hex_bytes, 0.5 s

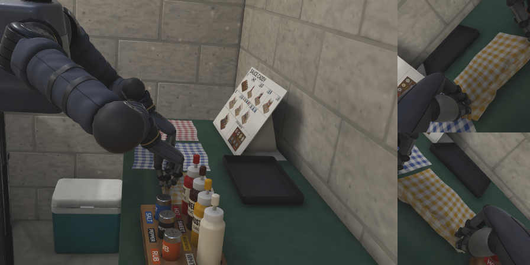R -44 534 1106, -2 100 0, 94 2 34, 0, tips 14 37 126, 24 51 126, 4 52 127, -11 43 56, -22 42 51. L -74 535 1307, -2 100 0, -100 -2 8, 0, tips 14 -41 126, 21 -55 127, 4 -52 127, -12 -47 122, -28 -49 109. Base. Camera 605, 3 33 94, 100 -9 0

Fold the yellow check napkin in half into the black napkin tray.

84767F967844802805FFF8008008008008008008008008008008008008008008008559739657B37FE7F5FFF800800800800800800800800800800800800800800800800800800
